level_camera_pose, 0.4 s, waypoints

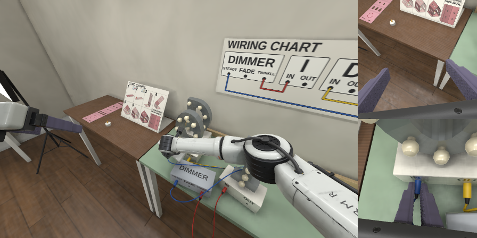R -24 552 479, 6 82 56, 78 31 -54, 12. L -367 238 295, -4 74 67, 100 0 5, 111. Base. Head 2 34. Camera 587, 0 56 83, 100 0 0
R494638370506582556578531446012 L408560324496574567600500505111 B500500500 E500500

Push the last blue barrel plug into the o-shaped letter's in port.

R494638369506583556578531445031 L408559324
